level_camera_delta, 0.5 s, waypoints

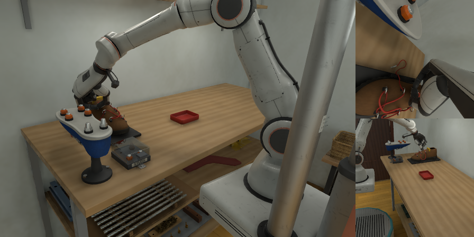R -314 345 940, 9 82 57, -96 23 -17, 0, tips 24 54 155, 26 75 156, 10 63 95, -14 59 85, -30 58 77. Base. Camera 445, 2 37 93, 100 -4 0

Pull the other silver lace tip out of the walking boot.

R503503495490470488500t501504498i501498499m500501495r499502496l500501497 B500500500
